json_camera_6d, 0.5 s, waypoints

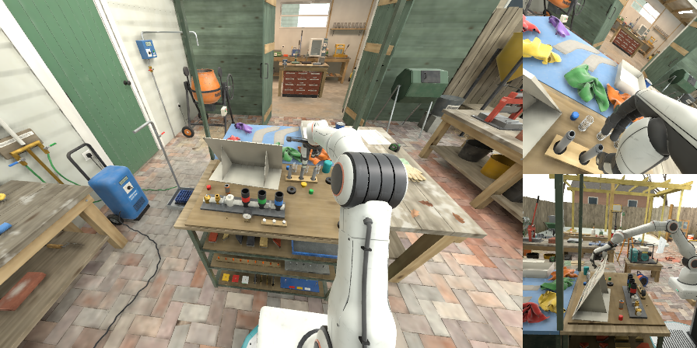R 237 -65 961, 1 74 67, 24 -65 72, 31, tips 21 40 177, 33 93 178, 9 93 178, -14 57 94, -30 55 85. Base. Head 6 40. Camera 712, 0 -77 -64
{"arm": {"position": [0.237, -0.065, 0.961], "rotation": [-0.971, -0.156, 0.180, 0.238, -0.653, 0.719], "gripper": 0.031, "thumb": [0.021, 0.040, 0.177], "index": [0.033, 0.093, 0.178], "middle": [0.009, 0.093, 0.178], "ring": [-0.014, 0.057, 0.094], "little": [-0.030, 0.055, 0.085]}, "base": [0.000, 0.000, 0.000], "head": [0.112, 0.692]}

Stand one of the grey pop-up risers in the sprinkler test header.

{"arm": {"position": [0.236, -0.033, 0.986], "rotation": [-0.971, -0.157, 0.180, 0.239, -0.653, 0.719], "gripper": 0.032, "thumb": [0.021, 0.040, 0.177], "index": [0.034, 0.093, 0.178], "middle": [0.009, 0.092, 0.177], "ring": [-0.015, 0.057, 0.093], "little": [-0.030, 0.055, 0.085]}, "base": [0.000, 0.000, 0.000], "head": [0.112, 0.692]}
